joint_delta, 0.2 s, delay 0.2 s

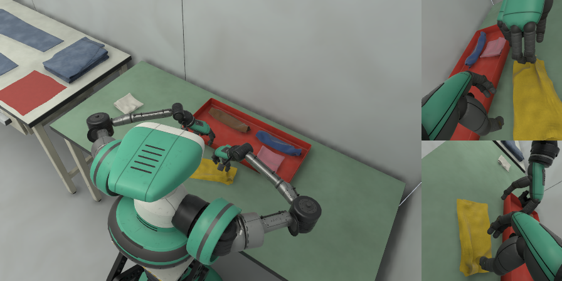R joints 87 43 -90 115 79 -50 -5, 425 9 117, 8 -2 -100, 23 97 0, 46, tips 15 16 125, 23 77 125, 6 78 125, -10 40 66, -22 39 60. L joints 62 63 -60 113 80 -56 -1, 481 155 117, -5 -6 -100, -68 73 -1, 46, tips 15 -16 124, 24 -77 125, 7 -77 125, -10 -40 66, -21 -39 60. Torso joints 252. Base. Camera -324 -413 1274, 55 36 -76, 57 -82 3

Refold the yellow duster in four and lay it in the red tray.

R500454497460578507332500t500500500i500500500m500500500r500500500l500500500 L519432496437547469340499t500500500i500500500m500500500r500500500l500500500 T499 B500500500
